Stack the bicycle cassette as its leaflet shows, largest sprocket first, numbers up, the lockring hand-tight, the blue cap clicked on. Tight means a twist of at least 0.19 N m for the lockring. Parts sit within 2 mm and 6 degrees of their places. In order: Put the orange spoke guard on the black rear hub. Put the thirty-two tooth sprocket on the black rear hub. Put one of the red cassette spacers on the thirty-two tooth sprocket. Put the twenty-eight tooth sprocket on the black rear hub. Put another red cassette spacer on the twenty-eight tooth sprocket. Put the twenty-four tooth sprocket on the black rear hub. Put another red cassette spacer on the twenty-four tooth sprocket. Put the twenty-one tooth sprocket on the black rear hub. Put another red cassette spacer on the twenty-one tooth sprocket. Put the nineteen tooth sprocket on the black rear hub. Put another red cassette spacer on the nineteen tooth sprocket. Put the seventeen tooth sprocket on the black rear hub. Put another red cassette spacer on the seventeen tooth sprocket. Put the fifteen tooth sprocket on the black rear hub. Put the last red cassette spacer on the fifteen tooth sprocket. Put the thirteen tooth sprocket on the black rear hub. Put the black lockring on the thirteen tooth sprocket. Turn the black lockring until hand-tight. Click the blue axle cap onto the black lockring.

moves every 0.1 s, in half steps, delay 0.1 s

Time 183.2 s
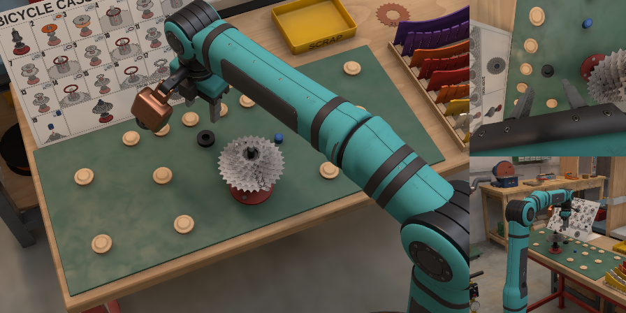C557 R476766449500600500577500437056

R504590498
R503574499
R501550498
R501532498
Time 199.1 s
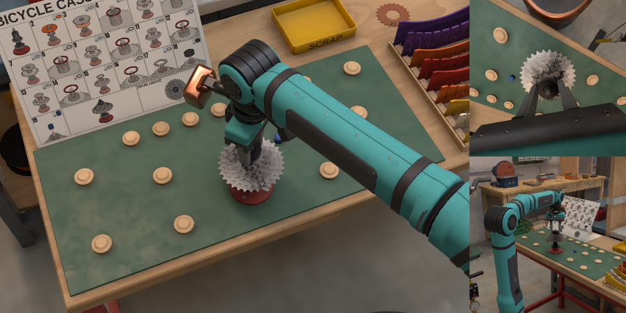C557 R500757420500600500442500419039

R502498497500628500500
R502498497500628500500
R502498497500628500500
R502498497500626500500
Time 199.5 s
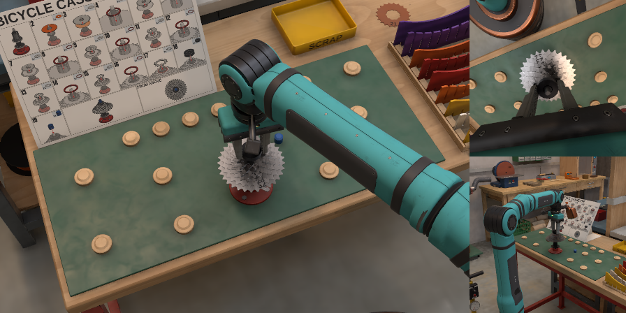C557 R500757420500600500401500486039

R502498497500626500500
R502498497500626500500
R502498497500626500500
R502498497500626500500
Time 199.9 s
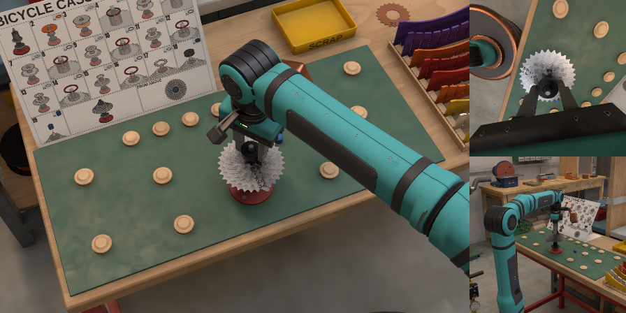C557 R500757420500600500428500569039

R502498497500626500500
R502498497500628500500
R502498497500628500500
R502498497500610500500
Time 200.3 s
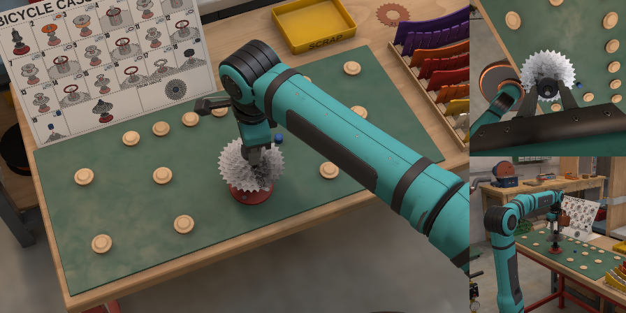C557 R500757420500600500500500600039

R502496497500568500500
hold
R502496497500506500500
hold
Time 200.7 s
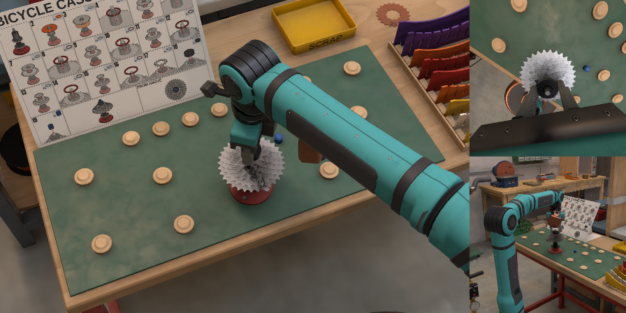C557 R500757420500600500530500595039

hold
R501496498500500500514
R501496498500500500510
hold
R501498498
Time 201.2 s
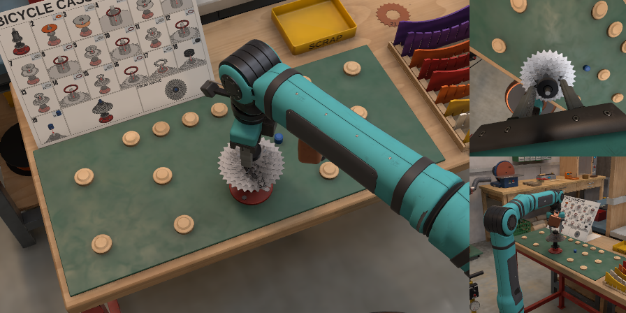C557 R500757420500600500530500595052

R501500498500482500500
R502498497500442500500
R502498497502402501500
R501498498502380501500
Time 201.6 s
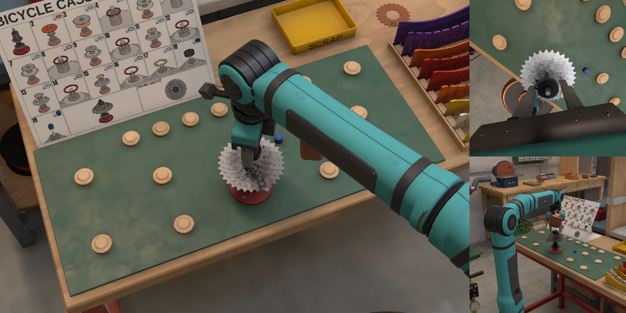C557 R500757420500600500518500598049

R501498498500374500500
R501498498500372500500
R501498498500372500500
R503498499502374501500
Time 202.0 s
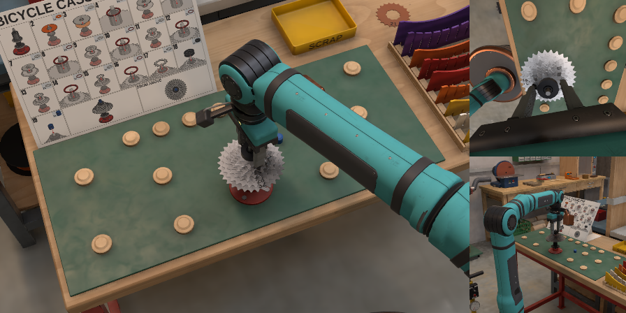C557 R500757420500600499435500576049

R503498499502374501500
R501498498502374501500
R502496497502374501500
R501496498502374501500
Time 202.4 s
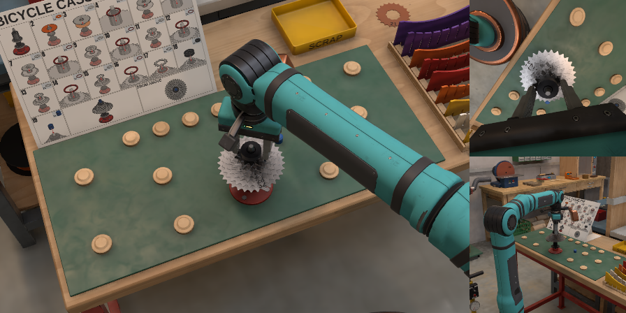C557 R500757420500600500401500516049

R501498498502372501500
R501498498500372500500
R502498497500374500500
R503498499500374500500
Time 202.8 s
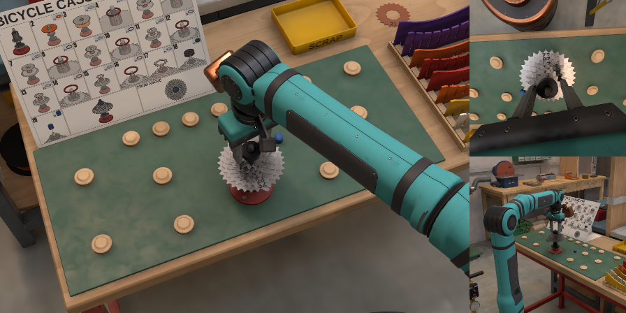C557 R500757420500600500427500432049

R503498499500374500500
R501498498500374500500
R501498498500374500500
R501498498500374500500
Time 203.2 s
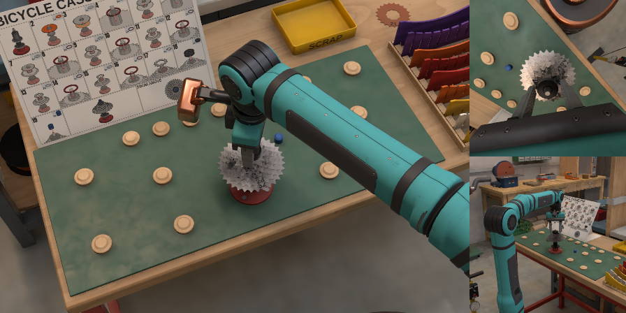C557 R500757420500600500498500400049

R503498499500374500500
R501496498500374500500
R501496498500372500500
R501498498500372500500
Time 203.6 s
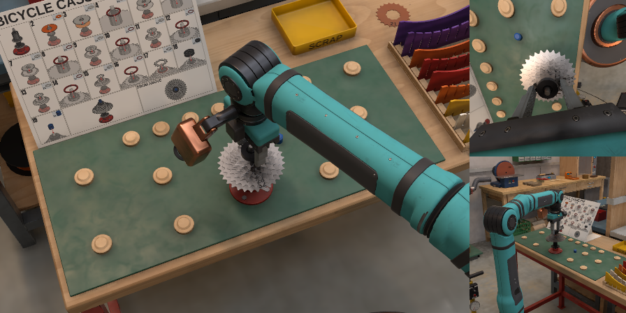C557 R500757420500600501563501422049

R501498498498374499500
R501498498498374499500
R501498498500390500500
R503498499500432500500
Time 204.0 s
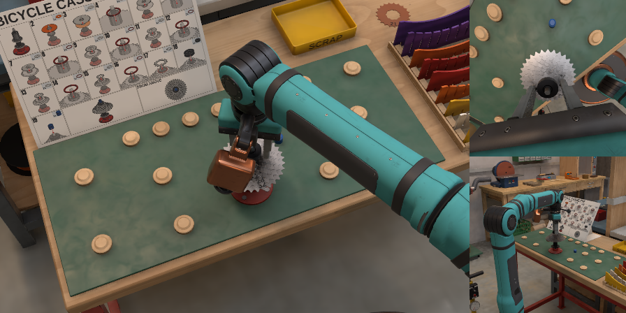C557 R500757420500600500600500492049

R504498498500472500500
hold
hold
R501498498500500500460
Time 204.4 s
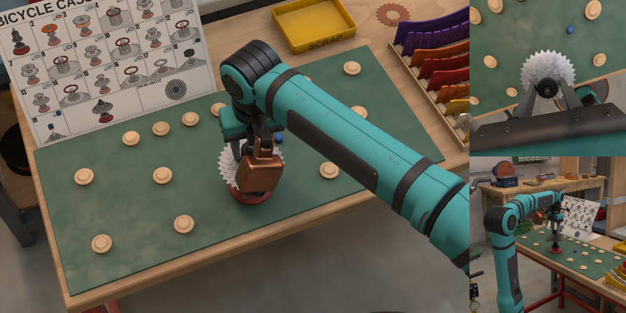C557 R500757420499600500598501522049

R501498498500500500460
R501498498500500500460
hold
R501498498500504500500
R501498498500536500500
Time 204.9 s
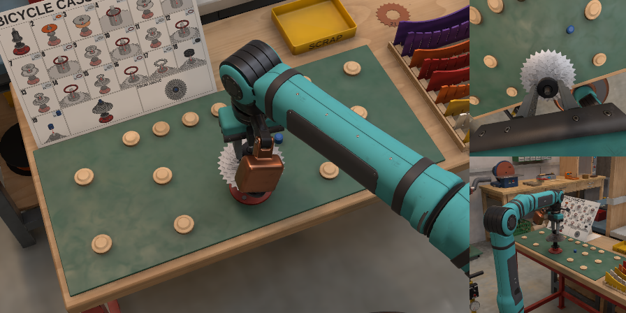C557 R500757420500600500598500522039

R501498498500580500500
R501498498500612500500
R501498498500624500500
R503498499500626500500
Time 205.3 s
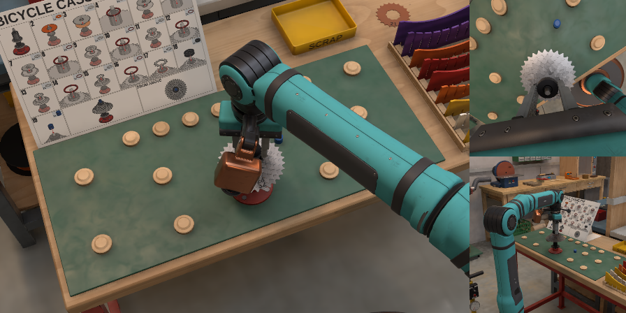C557 R500757420500600500598500482039

R503498499500626500500
R503498499500628500500
R504498498500628500500
R504498498500628500500
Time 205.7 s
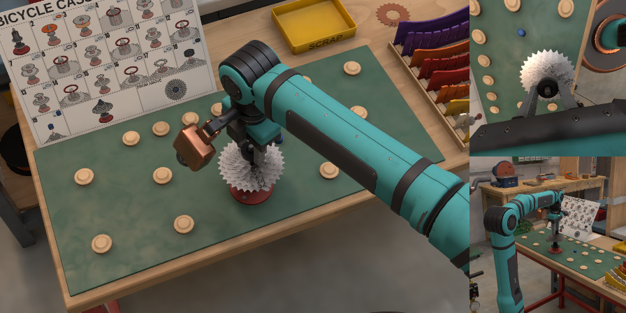C557 R500757420500600500546500411039

R504498498500626500500
R504498498500626500500
R504498498500626500500
R502498497500626500500
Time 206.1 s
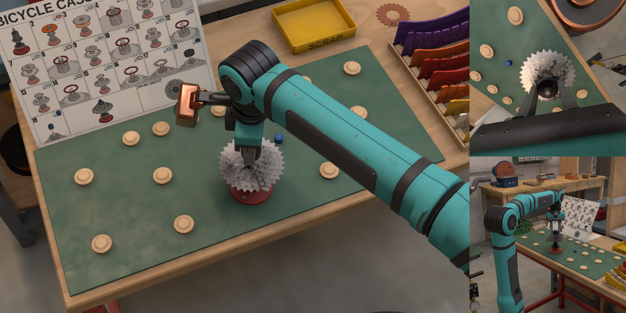C557 R500757420500600500468500405039

R502498497500626500500
R502498497500626500500
R502498497499628502500
R502498497499628502500
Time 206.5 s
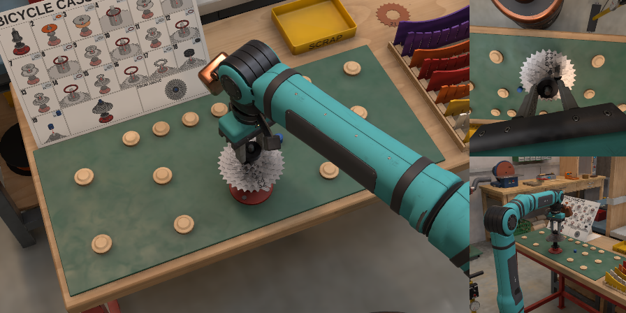C557 R500757420500600500415500448039

R502498497500626500500
R502498497500626500500
R502498497500626500500
R502498497500628500500
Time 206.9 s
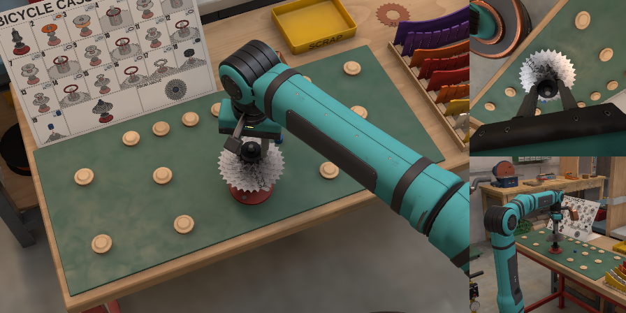C557 R500757420500600500403500526039

R501498496500626500500
R501498496500626500500
R501498496499626502500
R501498496499628502500
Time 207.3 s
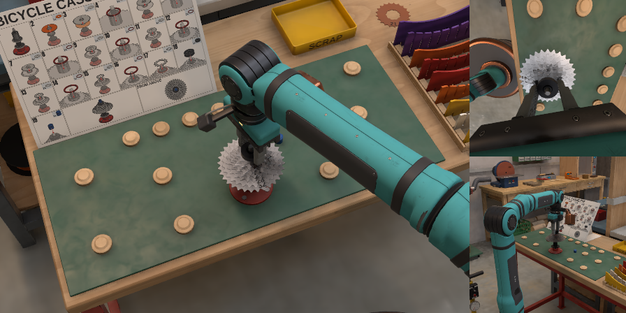C557 R500757420500600500460500592039

R501498496499624502500
R499498497500590500500
R499498497500548500500
hold
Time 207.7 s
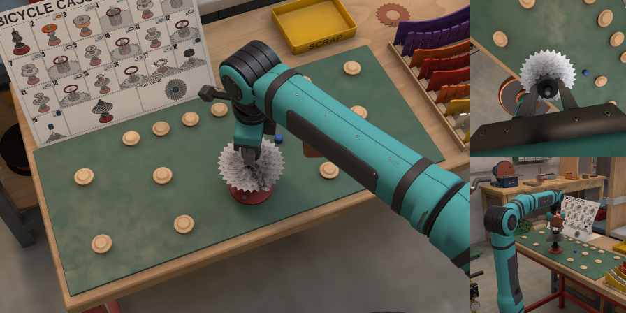C557 R500757420500600500524500597039

hold
hold
R501496498500498500514
R501496498500498500510
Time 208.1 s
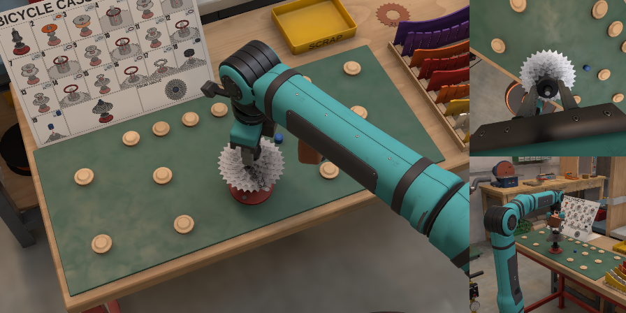C557 R500757420500600500530500595045

hold
R501498498
R501498498502496501500
R501498498502464501500
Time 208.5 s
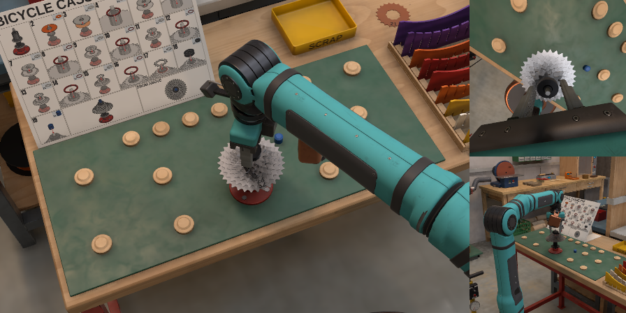C557 R500757420500600500529500596049

R502498497500420500500
R502498497500388500500
R501498498500376500500
R501498498500374500500
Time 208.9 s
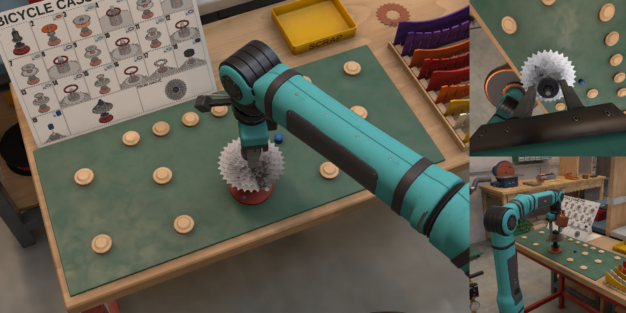C557 R500757420500600500480500598049

R501498498500372500500
R501498498502372501500
R501498498502374501500
R501498498502374501500
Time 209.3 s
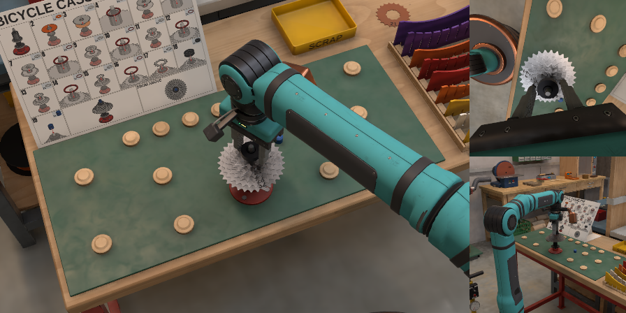C557 R500757420500600500415500553049

R501498498500374500500
R503498499500374500500
R503498499502374501500
R502498497502374501500
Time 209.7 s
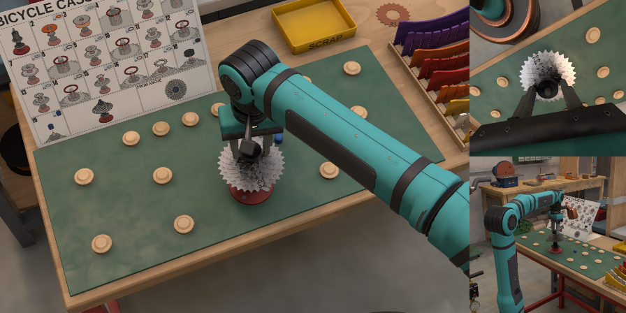C557 R500757420500600500403500476049

R502496497502374501500
R501496498500374500500
R503498499500372500500
R501498498500372500500
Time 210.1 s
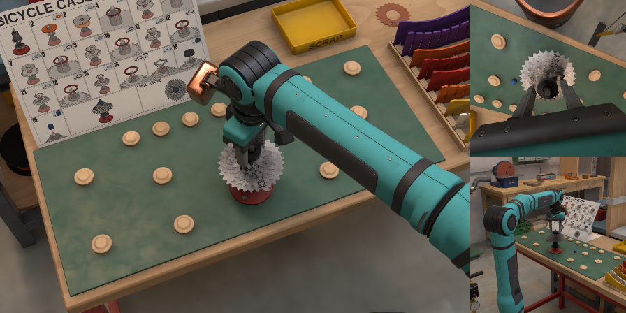C557 R500757420500600500450500414049

R501498498500374500500
R501496498500374500500
R503498499500374500500
R503498499500374500500
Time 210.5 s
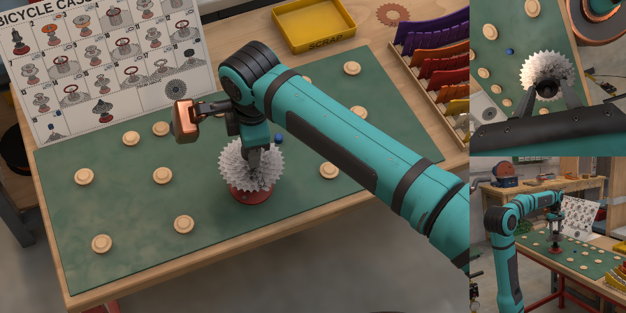C557 R500757420500600501537501407049

R501498498500374500500
R501498498498374499500
R501498498498374499500
R501498498498374499500
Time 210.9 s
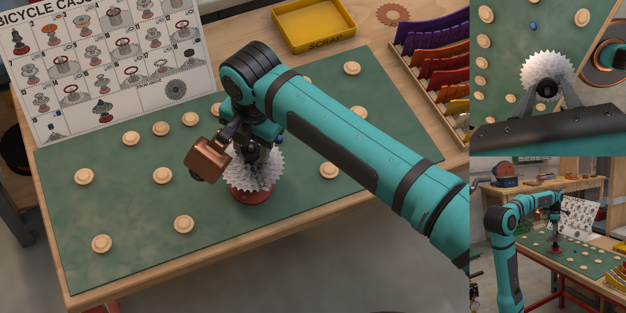C557 R500757420500600500593500462049

R501498498500376500500
R501498498500408500500
R501498498500452500500
hold
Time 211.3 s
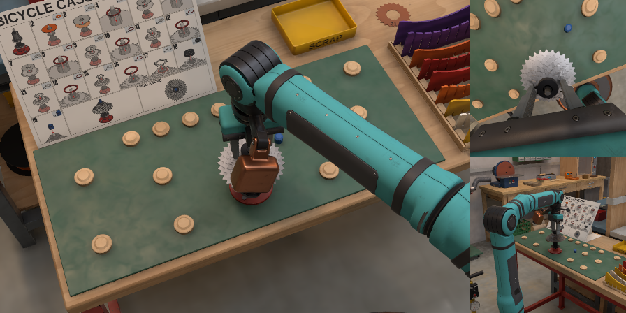C557 R500757420499600500598500520049

hold
hold
R504498498500502500460
R504498498500500500460
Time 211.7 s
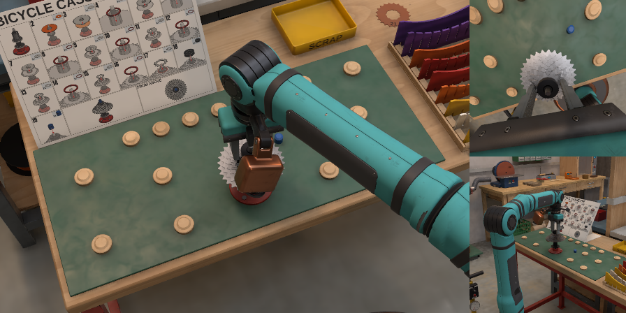C557 R500757420500600500598500522047

R501498498500500500490
R501498498500500500490
R501498498500518500490
R501498498500558500500
R501498498500598500500
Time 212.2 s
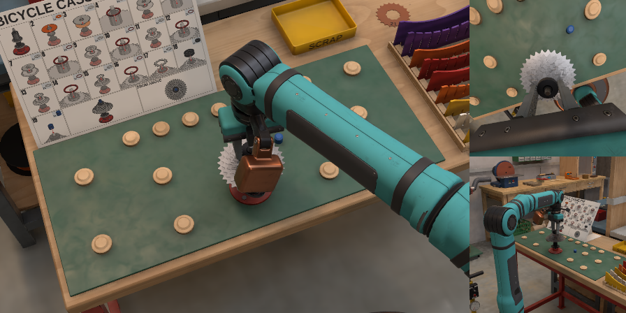C557 R500757420500600500598500519039

R501498498500620500500
R501498498500626500500
R501498498500626500500
R502498497500626500500
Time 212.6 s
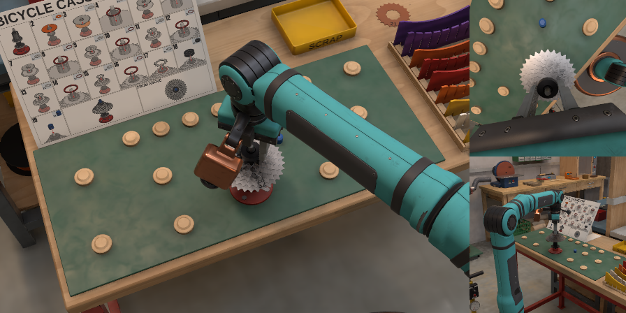C557 R500757420500600500583500445039

R502498497500626500500
R502498497500626500500
R502498497500626500500
R502498497500628500500
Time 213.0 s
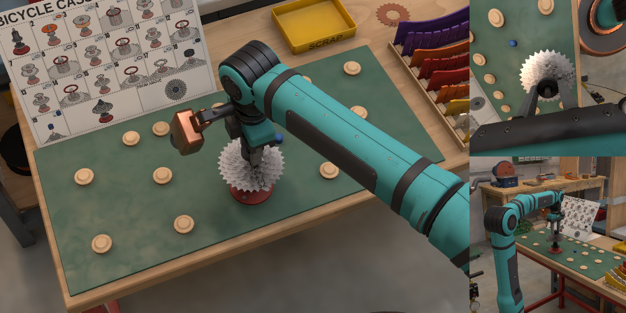C557 R500757420500600500518500402039

R502498497500628500500
R502498497500628500500
R502498497500626500500
R502498497500626500500
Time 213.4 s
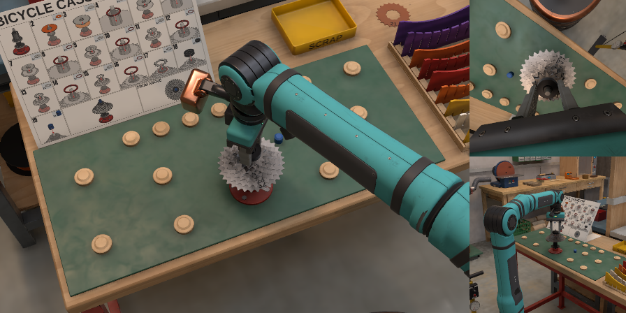C557 R500757420500600500450500413039

R502498497500626500500
R502498497500626500500
R502498497500626500500
R502498497500626500500
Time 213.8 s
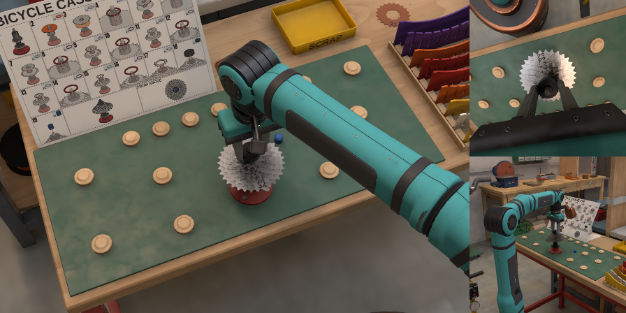C557 R500757420500600500403500476039

R502498497500628500500
R502498497500628500500
R502498497500626500500
R502498497500626500500
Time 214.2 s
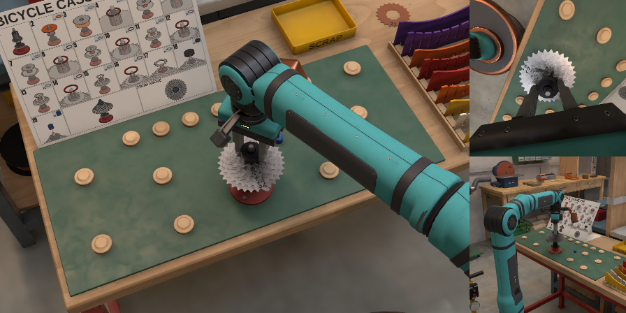C557 R500757420500600500421500562039

R502498497502626501500
R501498496502628501500
R501498496500626500500
R502496497499610502500
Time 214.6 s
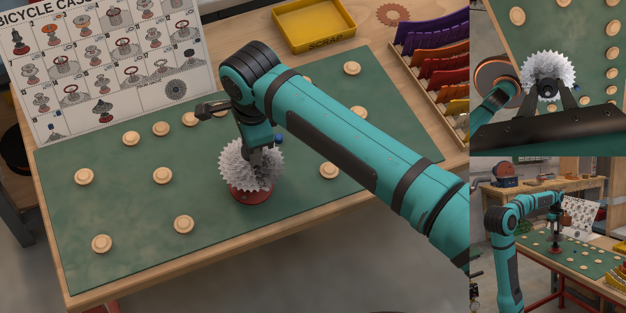C557 R500757420500600501490499599039

R501496498499568502500
R501496498499530502500
hold
hold
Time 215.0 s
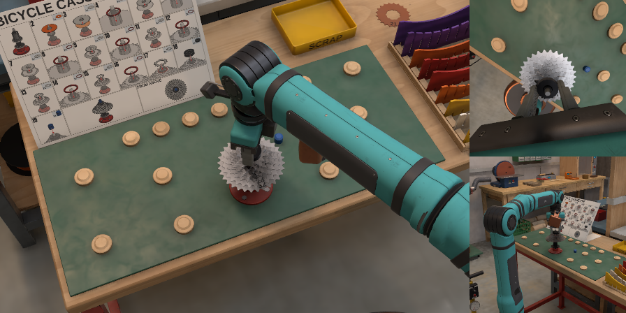C557 R500757420500600500530500595039

hold
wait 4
R499496497500500500514
R499496497500500500510
hold
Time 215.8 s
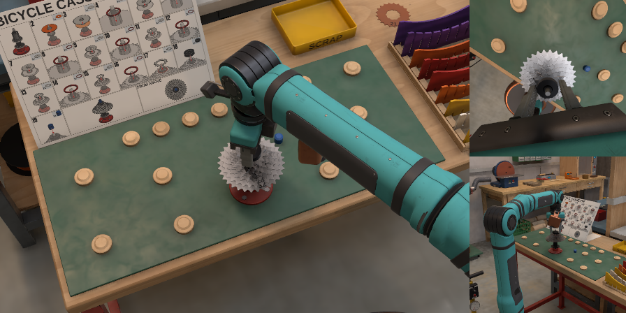C557 R500757420500600500530500595052

hold
R503498499500484500500
R503498499500444500500
R501496498500404500500
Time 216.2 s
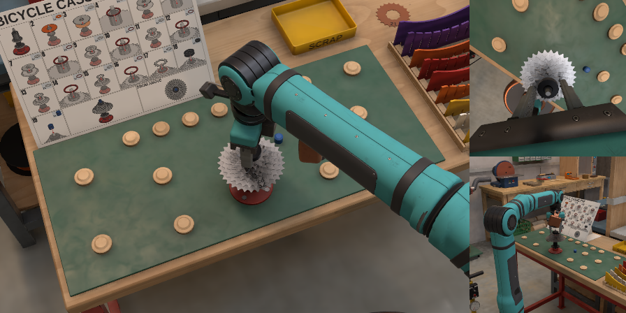C557 R500757420500600500524500597049

R502496497500382500500
R502498497500376500500
R501498498500376500500
R501498498502376501500
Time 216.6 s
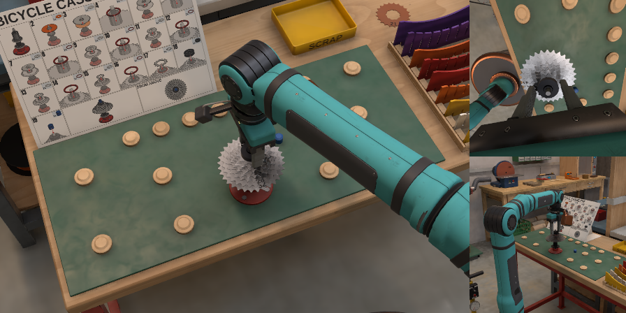C557 R500757420500600500454500589049

R501498498502376501500
R502498497502378501500
R501498498500378500500
R501498498500378500500
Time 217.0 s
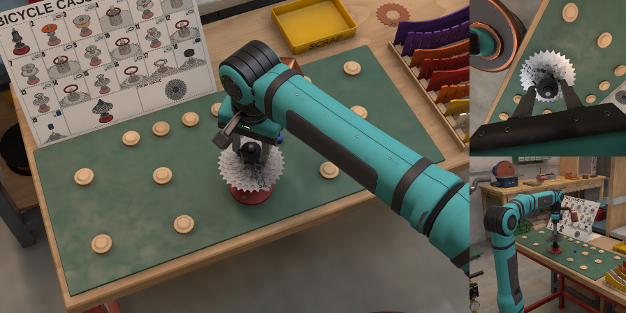C557 R500757420500600500402500521049

R503498499502376501500
R503498499502376501500
R501496498502376501500
R501498498500376500500
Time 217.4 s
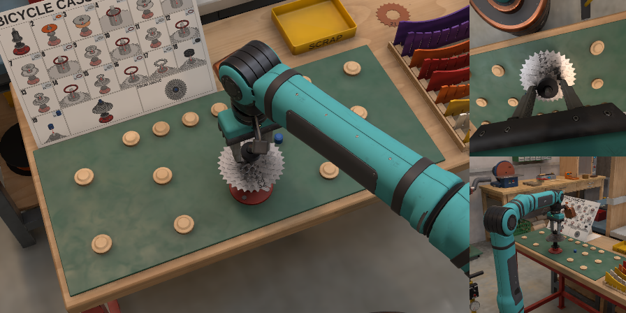C557 R500757420500600500411500454049

R501498498500376500500
R504498498500378500500
R501498498500378500500
R501498498500378500500
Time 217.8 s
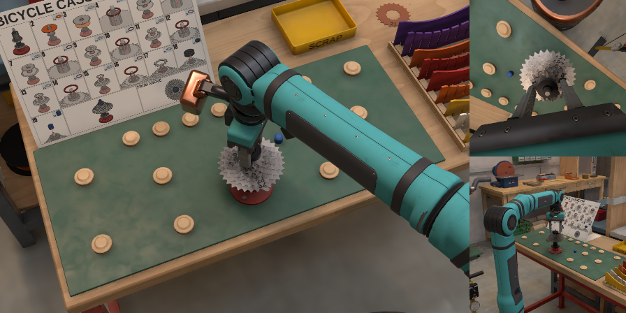C557 R500757420500600500479500402049

R501498498500376500500
R501496498500376500500
R503496499500376500500
R501498498500376500500
